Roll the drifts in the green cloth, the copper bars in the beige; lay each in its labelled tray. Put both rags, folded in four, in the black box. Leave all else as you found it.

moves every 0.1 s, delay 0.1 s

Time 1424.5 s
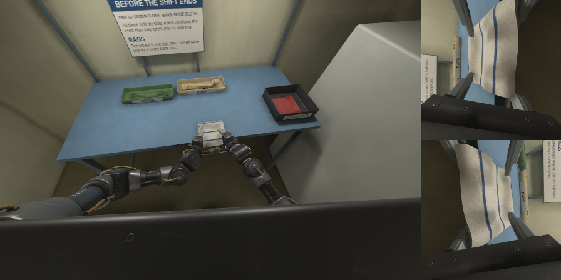C557 R513667366461547579480412543074e573642255 L488667362518548586490588453074e412626286 E497557

R501499498501500500496 L499500497500500500496
R501500497 L499501496
R502499496 L499500495501500500500
R502500495 L499500495
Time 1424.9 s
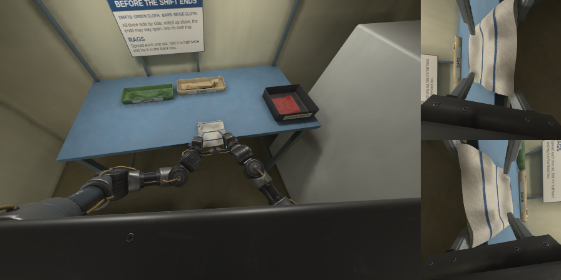C557 R514667365461547579480412542070e574642253 L487667361518548586490588453070e412626285 E497557

R502501496500500500496 L500500496501500500496
R502501497 L500501497
R502500497501500501492 L499501496501500499492
R501498496503500501500 L499498496502500499500
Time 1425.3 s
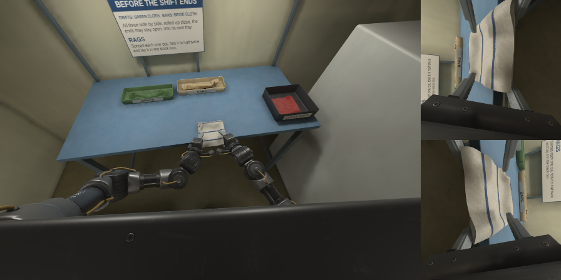C557 R515667363461547579480412542060e575642252 L487667359518547586490588454060e411627284 E497557

R501493496504500502491 L499494496504500499492
R502493495504500502500 L499494495504500500500
R502495496504500502493 L499495496504500499493
R501496498504500502500 L500495498505500499500
